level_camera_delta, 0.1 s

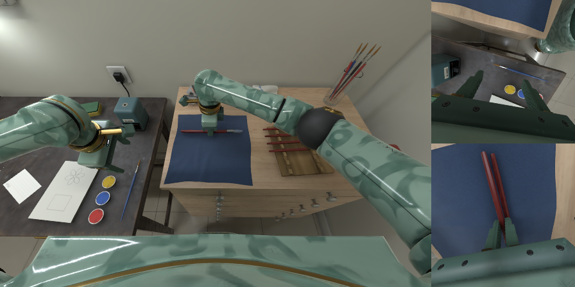R -19 492 363, 0 100 -1, 1 1 100, 10. L -279 425 222, 0 98 18, 0 18 -98, 79. Base. Head 0 58. Camera 1338, 0 85 53, 100 0 0

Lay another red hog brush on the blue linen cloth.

R500500500500500500498 B500500500
